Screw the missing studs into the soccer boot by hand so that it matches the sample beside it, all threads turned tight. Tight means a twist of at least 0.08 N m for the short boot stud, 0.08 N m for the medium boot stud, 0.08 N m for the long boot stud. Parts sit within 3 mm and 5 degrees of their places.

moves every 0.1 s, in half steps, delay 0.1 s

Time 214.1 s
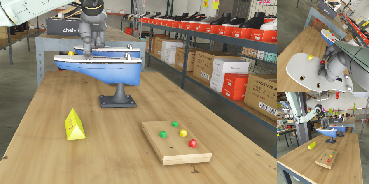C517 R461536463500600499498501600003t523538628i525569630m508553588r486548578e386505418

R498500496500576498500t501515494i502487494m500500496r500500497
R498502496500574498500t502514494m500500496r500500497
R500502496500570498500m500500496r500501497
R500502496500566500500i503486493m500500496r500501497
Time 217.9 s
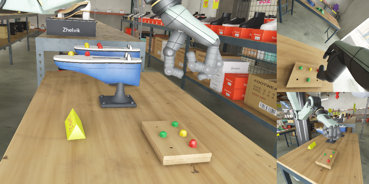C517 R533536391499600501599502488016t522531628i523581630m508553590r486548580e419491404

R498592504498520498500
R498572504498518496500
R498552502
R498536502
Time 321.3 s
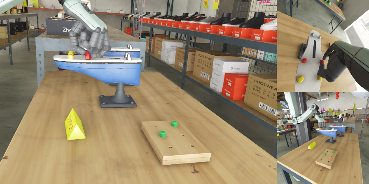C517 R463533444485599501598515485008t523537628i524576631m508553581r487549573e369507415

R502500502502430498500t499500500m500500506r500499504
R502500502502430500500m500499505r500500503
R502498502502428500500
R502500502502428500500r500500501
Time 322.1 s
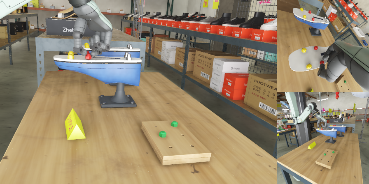C517 R464533444493599488555514583008t522537629i524576631m508552589r487548579e376507415

R500500502500430500500
R500500500500462502500
hold
R500498500500500500500
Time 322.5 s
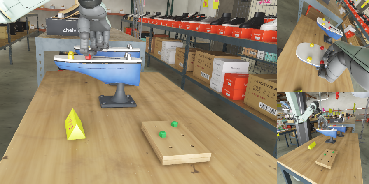C517 R465533445498599486517514598008t522537629i524576631m508552589r487548579e387505416

hold
R500502500t500502500i500497500
R500506500500502500500t500504500i500495500
R500506500i500495500
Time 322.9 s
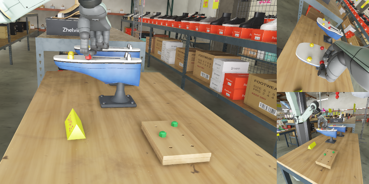C517 R465533445498599486517514597006t522538628i524575631m508552589r487548579e387505416

R500502500500502500500i501495500
R500500500500516500500t500502500i500499500
R500500498500550500500t500502500
R498500496500574500500t500501499i500496498
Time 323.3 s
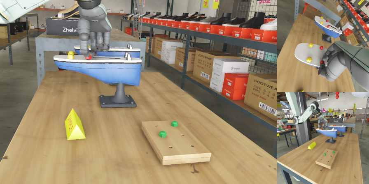C517 R465534445496599486528514595002t522541629i524571631m508552589r487548579e385505416

R498502496500580500500t501505497i501492496m500500497r500500497
R498502496500578500500t501508495i502489494m500500496r500500496
R498500496500576498500
R496500496500576498500t501510495i502488494m500500496r500500497
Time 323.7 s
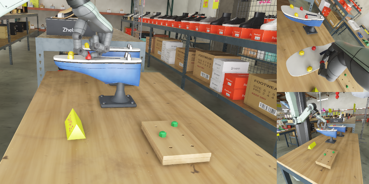C517 R465534444489599491577514562002t522541629i524571631m508552586r487548576e374507415

R496500498500574500500m500500496r500500497
R496500498498570500500m500500496r500500497
R494500498498570500500m500500496r500501497
R494500498500570500500m500500496r500501497
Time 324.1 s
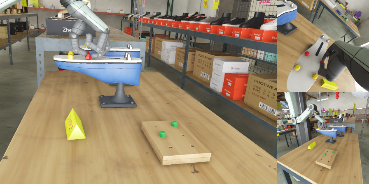C517 R464534444486599498598514512002t523541629i524571631m508552581r487549573e368507415

R496500500500570500500
R494500500498572500500m500501497r500501497
R494500500498574500500
R496500502500576500500
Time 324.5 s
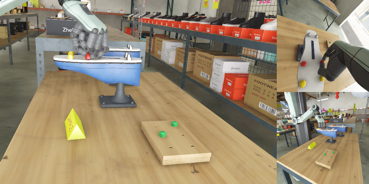C517 R463534444488599506590514459002t523541628i524571631m508553577r487550569e369507415

R496500502500566500500m500501499r500502499
R498500502500538502500
hold
hold
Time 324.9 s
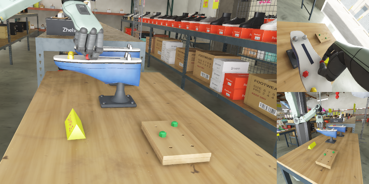C517 R463534444491599510567514428002t523541629i524571631m508554576r487552568e375507419

R500498502500498500500t500508496i502490495
R500494502500492500500t500504498i501495498
R502494502500462500500t500499500i500500499
R502496502500432500500i500501500
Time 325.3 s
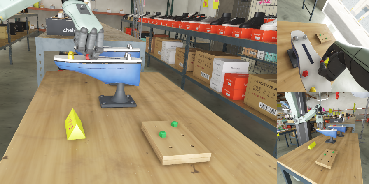C517 R463533444490599510572514432002t523541629i524571632m508554576r487552567e375507419

R500498500500422500500t500498500
R502500500500424500500t500498500i500502500
R502500500500426500500t500497500i500502499
R502500502502428500500i499503499
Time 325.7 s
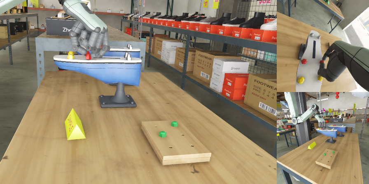C517 R463533444486599502597514483005t523539628i524573631m508554576r487552567e369507415

R502500502502430500500m500499505r500498504
R502500500500430498500i500501500m500498508r500497507
R502500500500430498500t499499500m500498509r500497508
R502500502502428500500m500500507r500499507
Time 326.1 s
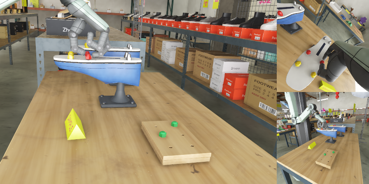C517 R464533444487599494592514536007t523537628i524576631m508552582r487549573e368507415

R502500502502426502500m500500506r500500505
R502500502500426500500r500500503
R500500502500422500500
R500500502500420502500
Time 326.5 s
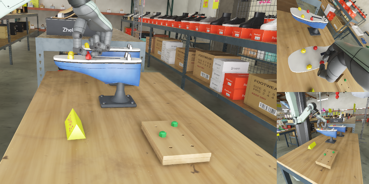C517 R464533444493599488558514581008t522537628i524576631m508552589r487549579e376507415

R500500502500446502500
hold
R498500500500498500500
R498498500500500500500
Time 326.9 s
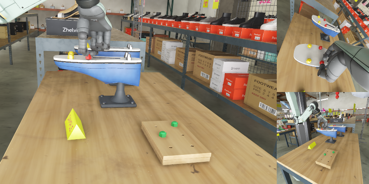C517 R465533445496599487529514595008t522537628i524576631m508552589r487549579e384505415

Ri500499500
R502504500t500504500i500495500
R502508498500502502500
R500504498500504500500t500504500i501495500
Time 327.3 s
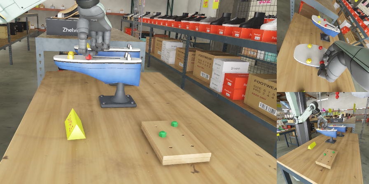C517 R465534445496599487529514595005t522539628i524573631m508552589r487549579e384505415

R498500500500506500500i500498500
R498500498498530500500t500502500i500500499
R500500496498562500500t500499500i500498499
R498500496500576500500t501502498i501494497m500501498r500500498
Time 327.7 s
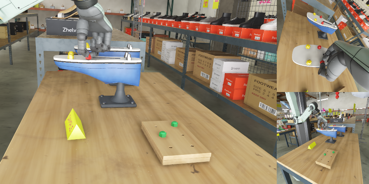C517 R465534444493599487545515588002t522541629i524572631m508552589r487549579e382506415

R498500498500578498500t501506496i502490495m500500496r500500496
R498500496500576498500t501509496i502488495
R496500496500574498500m500500496r500500497
R496500496500572500500m500500496r500500497
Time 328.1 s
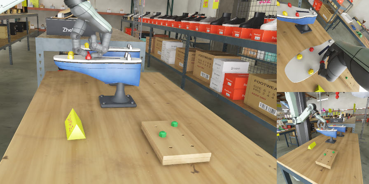C517 R464534444487599493587514548002t523540628i524571631m508552585r487549575e371507415

R496500498500570500500i502488494m500500496r500500497
R496502498498570500500m500500496r500501497
R496502498498570500500m500500496r500501497
R494502500500572500500
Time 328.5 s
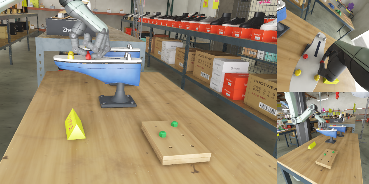C517 R464534444486599501599514496002t523540629i524571631m508552580r487549572e367507415

R494502500500574500500m500501497r500501497
R494502500498576500500
R494502500498578502500
R496500502500558502500t500509495m500501499r500501499
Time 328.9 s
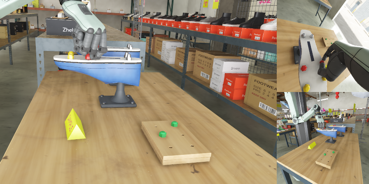C517 R463534444489599508580514442002t523541629i524571631m508553577r487550568e371507417

R498500502500526500500
hold
hold
R500498502500498502500t499505497i501493496
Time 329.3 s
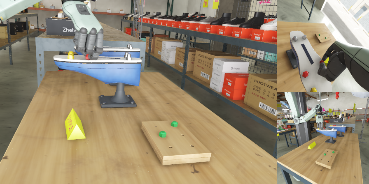C517 R463534444491599510568513428003t523541629i524571631m508554576r487551568e375507419

R500494502500492502500t500502499i501498499
R502494502500464500500t500499500i500501500
R502496502500434500500
R500500500500424500500t500498500i499502500
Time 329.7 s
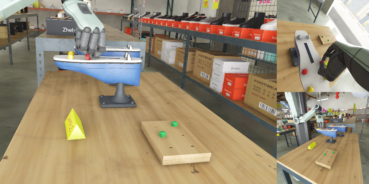C517 R463533444488599508580514442003t523541628i524571631m508554576r487551568e374507418

R502500500502426500500t500497500i500502500m500500501r500500501
R502500500502428500500t500496500i500504500
R502500502500428500500t500498500
R502500502500428498500m500499505r500498504
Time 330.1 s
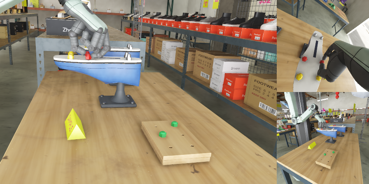C517 R463533444485599500599515494008t523537628i524575631m508554577r487551569e368507415

R502500500502430498500i500500499m500500507r500499506
R502500500502430500500t499500500m500500507r500499507
R504498502500430500500m500500506r500499506
R502500502500428500500m500499505r500499505
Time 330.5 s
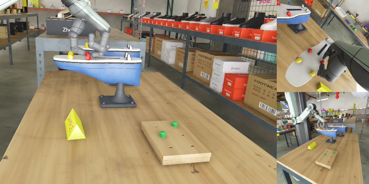C517 R464533444488599493587514547009t523537628i524576630m508554584r487550575e369507415

R500500502500426502500m500499504r500499503
R500500502500422502500
R500500502502418502500
R500500502502436502500
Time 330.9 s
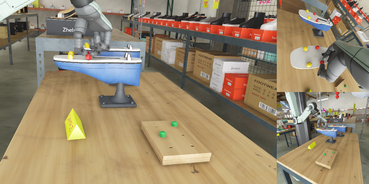C517 R464533444494599487546514588008t522537628i524576630m508553589r487548579e378506415

R502498500500470500500
R500498500
hold
hold
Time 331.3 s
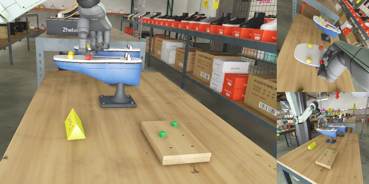C517 R465533445497599486526514595008t522537628i524576630m508553589r487548579e385505415

R500506500500502502500t500503500i500497500
R500508500500504502500t500504500i500495500
R500504500
R500500500500508500500t500503500i501495500
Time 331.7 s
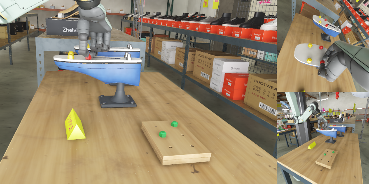C517 R465534445495599486528514595003t522540628i524572631m508553589r487548579e385505415

R500500498500538500500i500500499
R500502496500568500500t500499500i500498499
R498502496500578498500t501503497i501495497m500500498r500500498
R498500498498578498500t501507496i502491496m500500496r500500496
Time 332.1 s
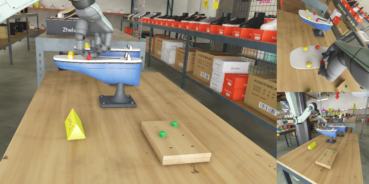C517 R465534444491599489559514580003t522540629i524572630m508553589r487548579e379506415

R498500498498576500500t501508496i502490495
R496500496500572500500t501509496i502489495m500500496r500500497
R496500498500570498500m500500496r500500497
R496500498498570498500m500500496r500500497
